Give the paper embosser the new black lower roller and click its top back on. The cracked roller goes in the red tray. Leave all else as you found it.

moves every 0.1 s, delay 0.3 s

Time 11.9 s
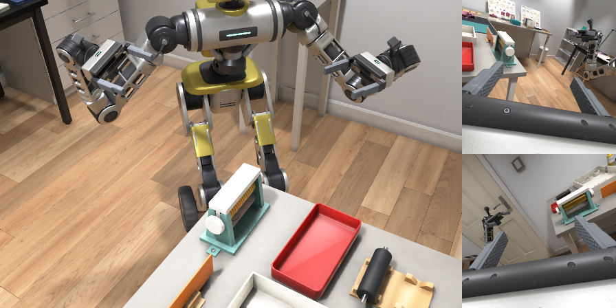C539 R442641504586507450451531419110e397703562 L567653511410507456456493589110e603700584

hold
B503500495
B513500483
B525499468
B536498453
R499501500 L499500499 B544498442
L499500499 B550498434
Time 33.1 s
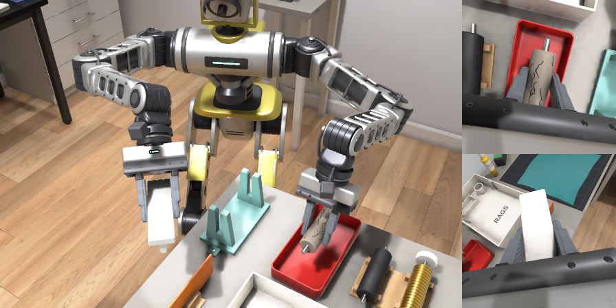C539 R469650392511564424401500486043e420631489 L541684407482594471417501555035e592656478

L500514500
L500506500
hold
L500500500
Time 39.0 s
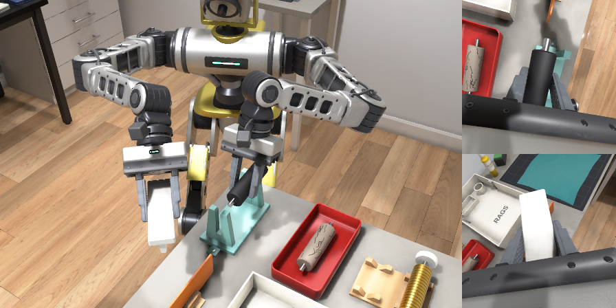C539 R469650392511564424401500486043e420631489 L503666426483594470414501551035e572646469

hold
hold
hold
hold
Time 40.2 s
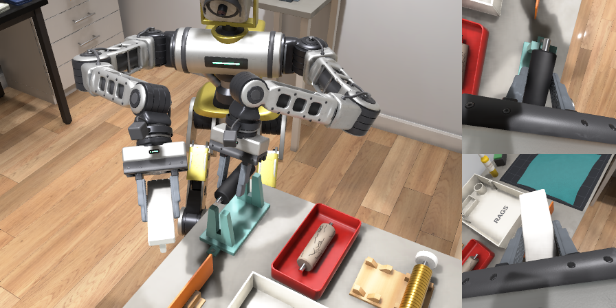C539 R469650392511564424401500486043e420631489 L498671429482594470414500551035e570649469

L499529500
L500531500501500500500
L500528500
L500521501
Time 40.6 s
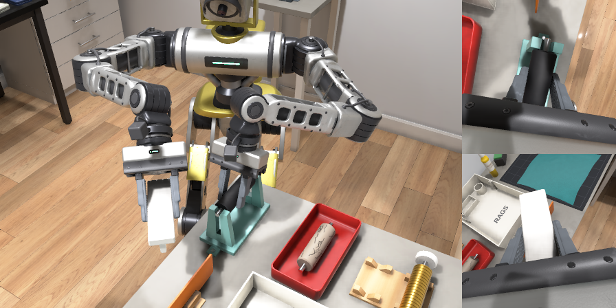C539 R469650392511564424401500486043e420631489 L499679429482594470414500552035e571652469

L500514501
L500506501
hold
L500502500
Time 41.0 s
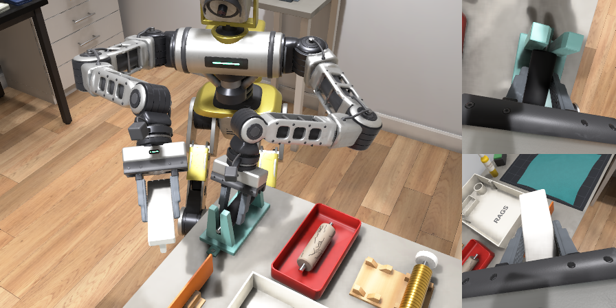C539 R469650392511564424401500486043e420631489 L498691429482594471414500551035e573659470

hold
L500502500499500500521
hold
hold
hold
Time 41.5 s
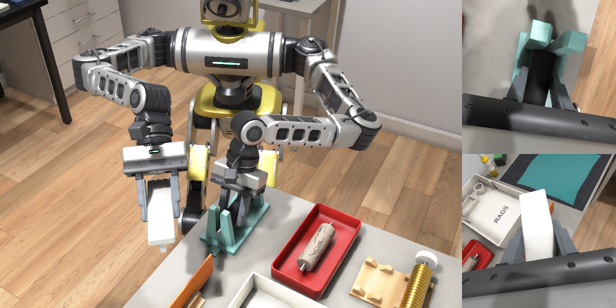C539 R469650392511564424401500486043e420631489 L499691429483594471414500551035e572659470

L500497500
L501485499
L503470499
L508458497499500501500
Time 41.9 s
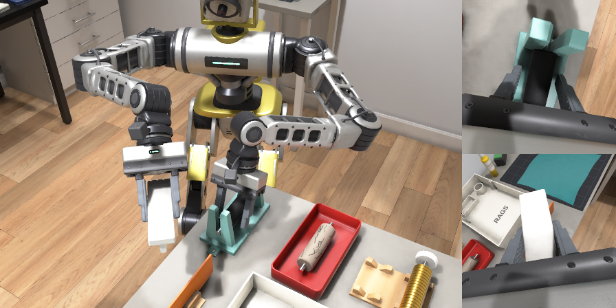C539 R469650392511564424401500486043e420631489 L499692429483594471414500551056e573659470

L515453493498500501500
L525458488496501501500
L534467484495501501500
L542479480494500501500
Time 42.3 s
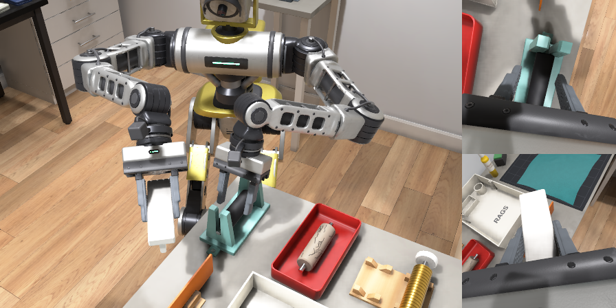C539 R469650392511564424401500486043e420631489 L501678427482593470414500552056e573654470

L546490478494500501500
L547500477494500501500
L547505477493500502503
L547509477493501502500
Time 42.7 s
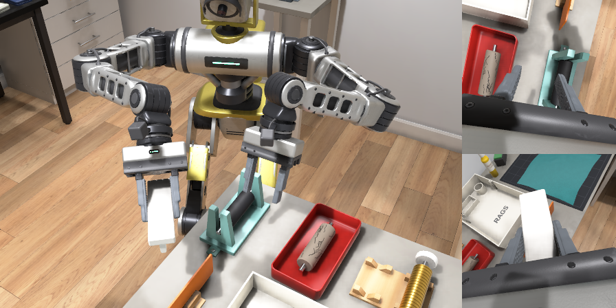C539 R469650392511564424401500486043e420631489 L517665420480591462415503552056e581648472

L547512478493501501500
L546514478493500501500
L546514478493500502500
L546514478493500502500
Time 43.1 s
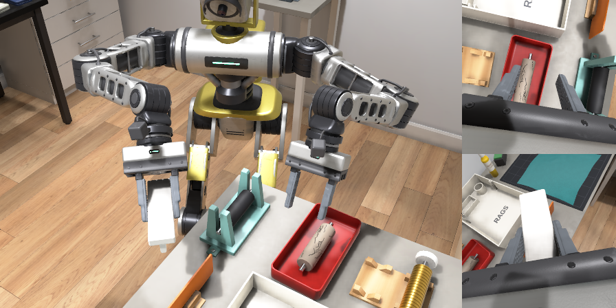C539 R469650392511564424401500486043e420631489 L538668410477586454415506553059e595651479

L546514479493500501500
L546513479494500501500
L546512478494501502500
L547510478493501502500
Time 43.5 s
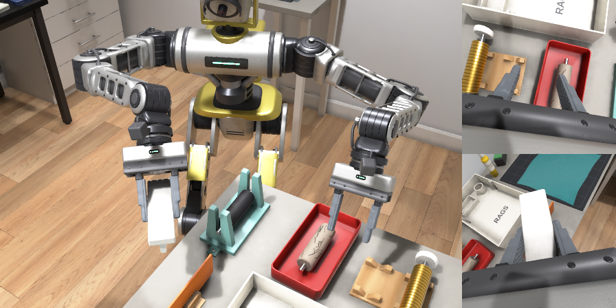C539 R469650392511564424401500486043e420631489 L558674400475580445415509552059e604656487

L546507479493500501500
L538502482494500501500
L528500487496500501500
L515500493
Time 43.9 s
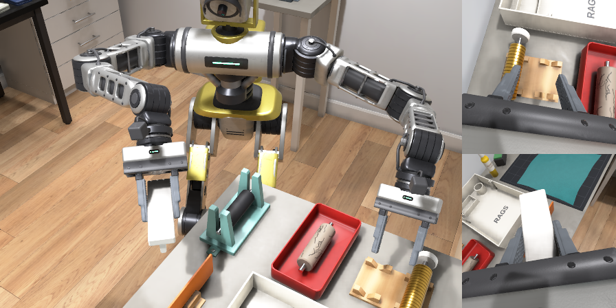C539 R469650392511564424401500486043e420631489 L578679390473574438415512552059e608659492

L505499498499500500500
hold
L500500500
L499503499
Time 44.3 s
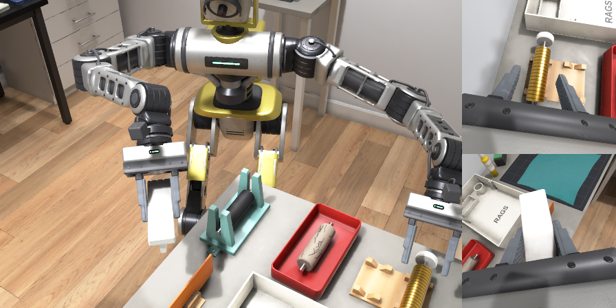C539 R469650392511564424401500486043e420631489 L588679386472570435415513551059e607659491

L497512494
L495522490
L494527490
L496527493
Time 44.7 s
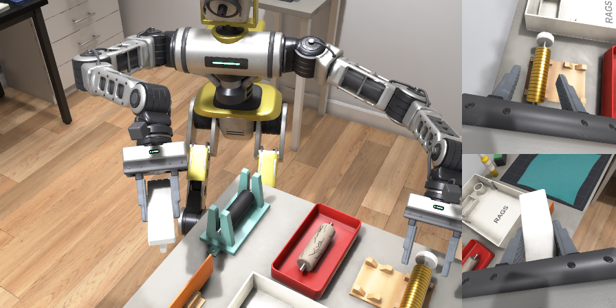C539 R469650392511564424401500486043e420631489 L588680385472570435415514551059e607659491

L498521496
L500515498
L500507499
hold
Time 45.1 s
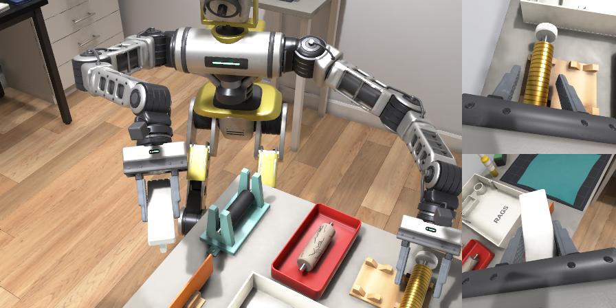C539 R469650392511564424401500486043e420631489 L586691381472570435415514552059e604663489

hold
L500500501500500500465
hold
L500500500
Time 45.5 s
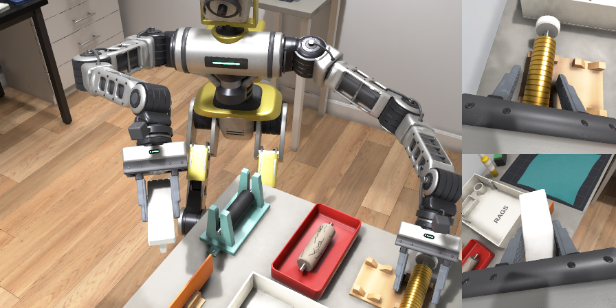C539 R469650392511564424401500486043e420631489 L586694381472570435415514551059e604664488

hold
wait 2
L498485501
L494470503
L483459509
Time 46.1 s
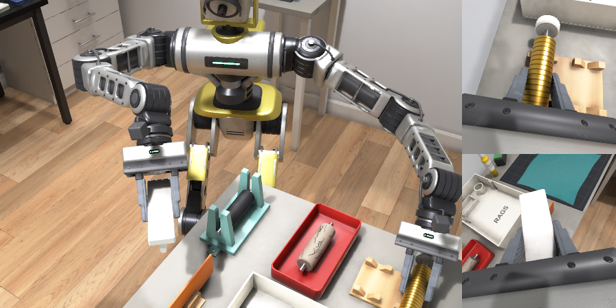C539 R469650392511564424401500486043e420631489 L586694381472570435415514551035e604664489

L471460518500500501500
L463467523501500502500
L458475525501500502500
L455481527501500502500
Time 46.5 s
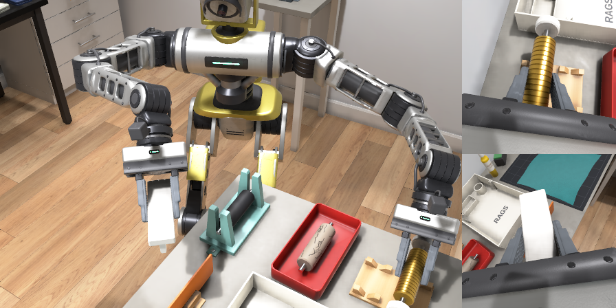C539 R469650392511564424401500486043e420631489 L581682384472570435415513551035e605661489

L454484528501500502500
L454486528501501503500
L453488528501501503500
L453490528501500502500
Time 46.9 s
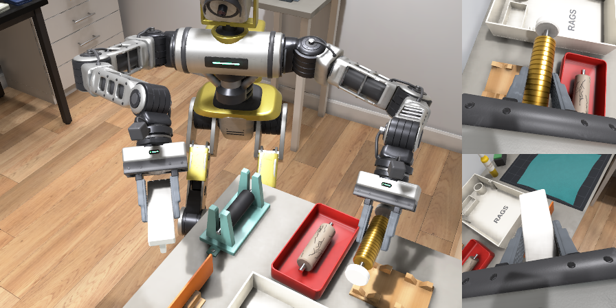C539 R469650392511564424401500486043e420631489 L562672395470571436415511551035e608658492

L453492528501500502500e492496491
L452494528501501502500e488496488
L453495529501500502500e485499486
L452497529501500503500e482499484
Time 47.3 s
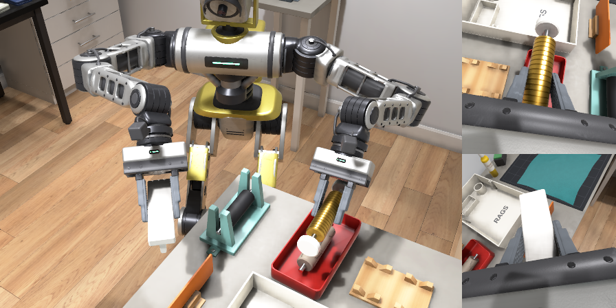C539 R469650392511564424401500486043e420631489 L542667408468571437414507551035e607658490

L453498528
L453499528501500502500
L454500528501500502500
L462503524501501502500
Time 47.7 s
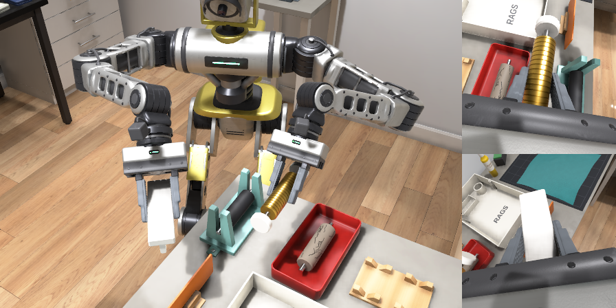C539 R469651392511564424401500486043e420631489 L521666420466571438414504551035e600657484

L472503517501501502500
L485502509
L495500504
L500499501
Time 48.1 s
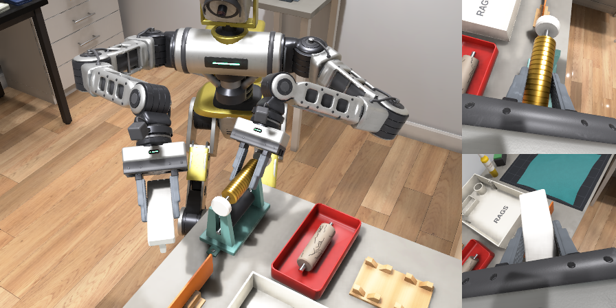C539 R469650392511564424401500486043e420631489 L503667431464571439414501552035e589657476

hold
L500500500
L500506499
L501513499
L501516500
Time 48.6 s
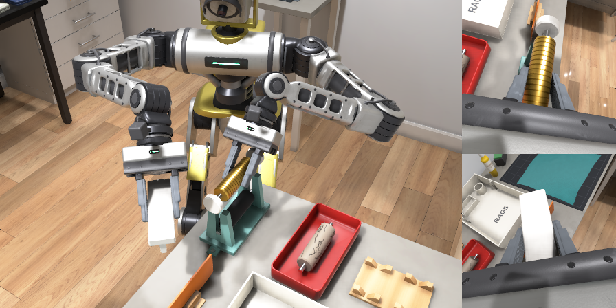C539 R469650392511564424401500486043e420631489 L501667433463571440415500552035e586657475

L500516501
L500519500
L500521500
L500518501
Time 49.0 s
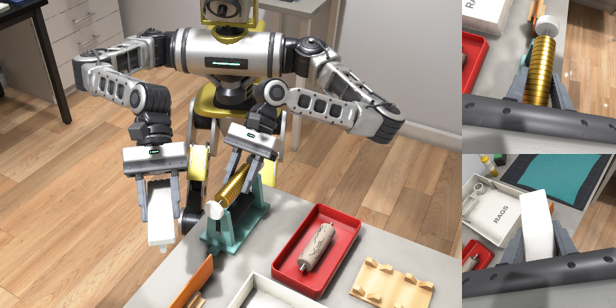C539 R469650392511564424401500486043e420631489 L501672433463571440415500552035e587660476

L500513501
L500506500
hold
hold
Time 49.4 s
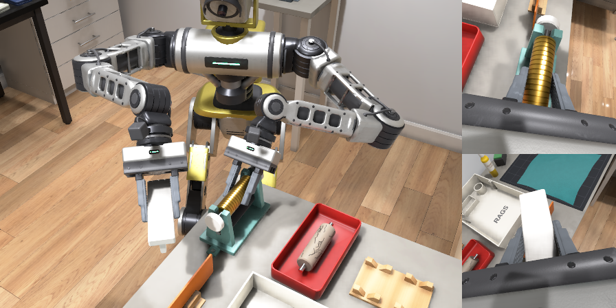C539 R469650392511564424401500486043e420631489 L501681433463571440415500552035e589664477

L500501500500500500521
hold
hold
hold
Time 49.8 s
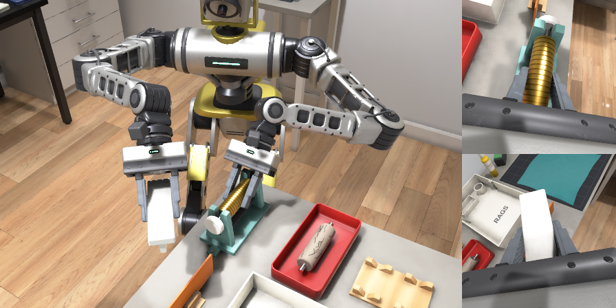C539 R469650392511564424401500486043e420631489 L501682433463571440415500552035e589665478

L500493500
L500481500
L502469498
L504462494e496477495
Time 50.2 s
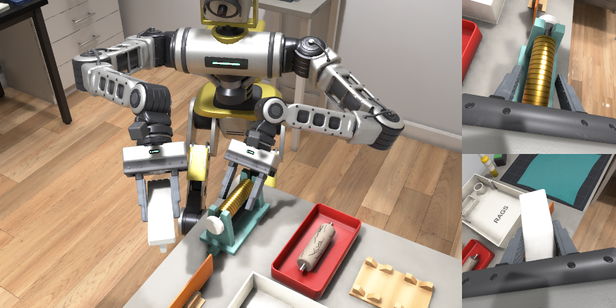C539 R469650392511564424401500486043e420631489 L501682433463571440415500552056e589665478

L510467484500499500506
L518479471
R504499505501502500500 L524492461500499500505
R511497514501507500500 L526500458
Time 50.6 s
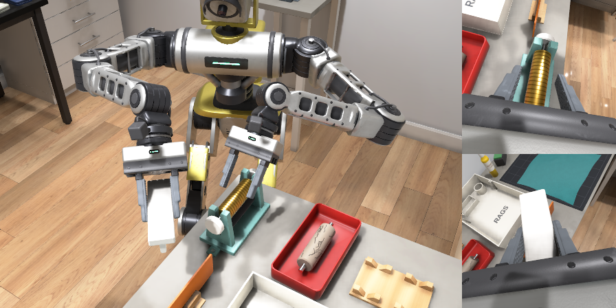C539 R469650392511564424401500486043e420631489 L502670431463571440415500552056e588659476

R519498523500512501500 L526505459500499500505
R525503530500515501500 L526508459
R527509533500517500500 L526508459499499500505
R527513534500518500500 L526507459
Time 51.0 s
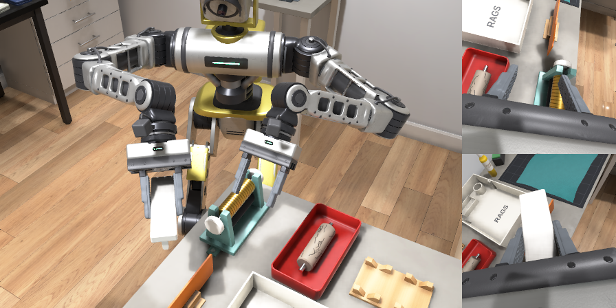C539 R472650396506565424400500493043e422628490 L512666414464571439414500551072e591657477

R527516534500518500500 L523505464
R527517534500518500500 L518503471500499500500
R527517535501518499500 L511501482
R527516535501517499500 L504500493
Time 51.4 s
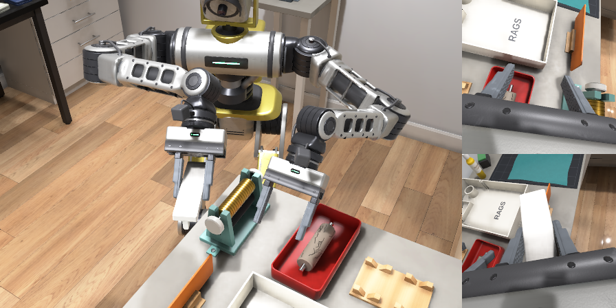C539 R482653408488564424401500515043e428625489 L522668398465571439413500550077e590657477

R524514531500515500500 L501499499499500500503
R519511525500513500500 L500499500
R512507516500508500500
R505502506500503500500
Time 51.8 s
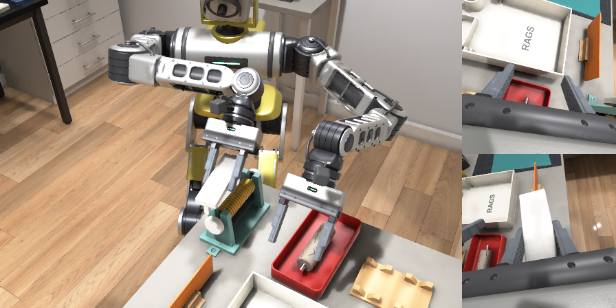C539 R494660423469565430408500540043e443625487 L528670389465571439413500549077e588657476

R501500501
hold
hold
hold
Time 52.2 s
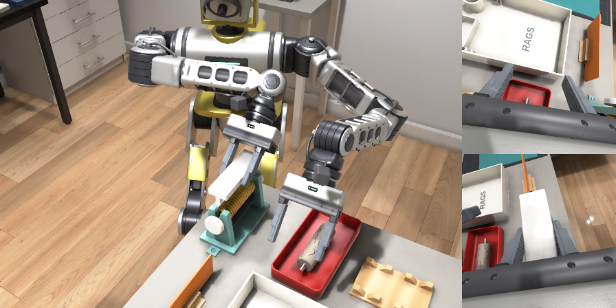C539 R500664431460564435414500552043e452627487 L528669389465570438413500549080e588657476

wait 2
R499506499
R499512499
R499515500
R500514500
R500514500
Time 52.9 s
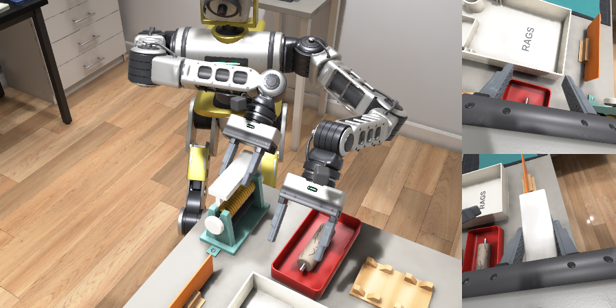C539 R500665431461565435414500552043e452627487 L528669389465570438413500549080e588657476

R500514500
R500513501
R501510500
R500510500
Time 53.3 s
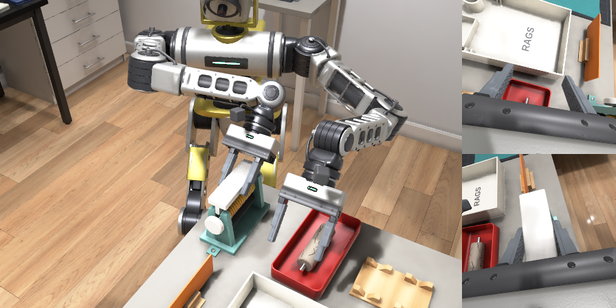C539 R499671430461564435414500552043e452630486 L528669389465570438413500549080e588657476

R500512500
R500514500
R500515500
hold
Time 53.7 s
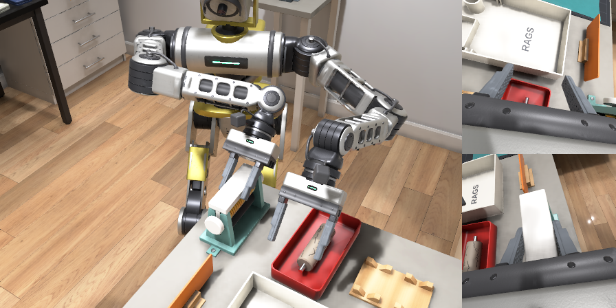C539 R499673431460564434414500552043e452632486 L527669390465570438413500549080e588657476

hold
R500511500
R500507500
R500503500
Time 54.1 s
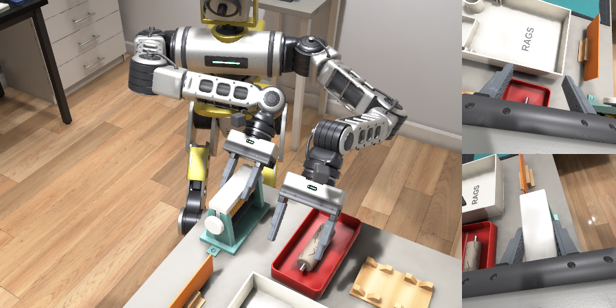C539 R500674431460563433414501552043e452632486 L528669390465570438413500549080e588657476

R500499500
hold
hold
R499499500502500500525
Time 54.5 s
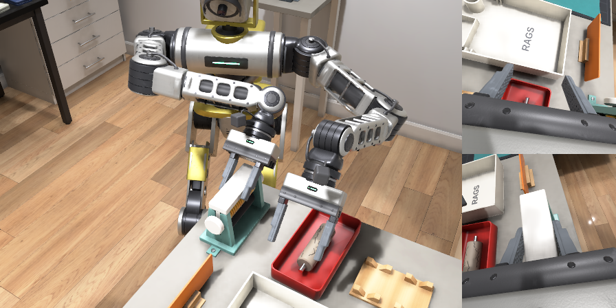C539 R500674431460563434414501552043e452632486 L528669389465570438413500549080e588657476

hold
R500499500
hold
R500498500
R500488501
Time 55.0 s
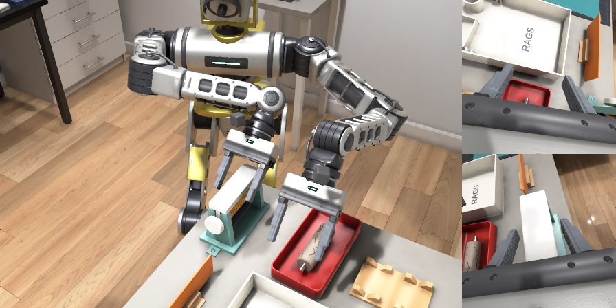C539 R499673430460564434414500552068e452631486 L528669389465570438413500549080e588657476

R500477503500500500507
R501471513500498500500e495479506
R502470523500495500510e491469510
R503475533500492500500e488465514
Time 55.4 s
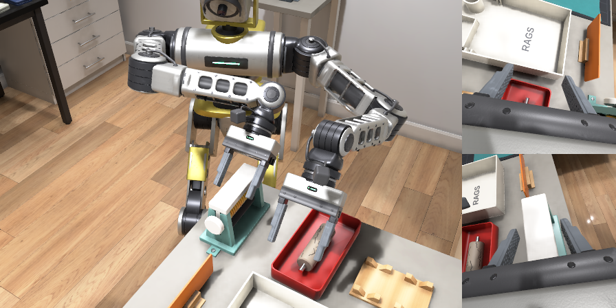C539 R499670431461564435414500552068e452630486 L528669389465570438413500549080e588657476

R503482537500492500505e488468515
R502487531500494500500e492473514
R502490522501495500500e495478512
R501495511e498488507
